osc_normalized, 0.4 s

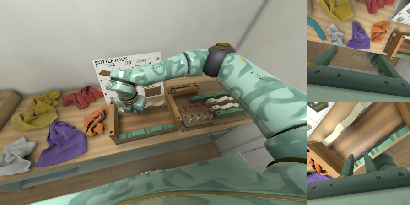R 396 19 180, 12 -5 -99, -42 -91 0, 27. L 450 458 419, 0 0 -100, 0 -100 0, 110. Base. Camera 123 -14 595, 59 -12 -80, -20 -98 0

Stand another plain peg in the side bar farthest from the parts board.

[-0.074, -0.441, 0.002, 0.091, 0.127, -0.427, 0.51, 0.000, 0.000, 0.000, 0.000, 0.000, 0.000, -1.00, 0.000, 0.000, 0.000]
